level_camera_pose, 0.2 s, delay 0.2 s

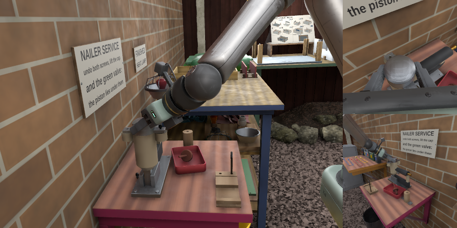R -89 253 676, -66 57 49, 59 0 81, 57. Camera 441, -2 32 95, 100 6 0
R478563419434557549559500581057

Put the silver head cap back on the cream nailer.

R478563419434557549559499581076
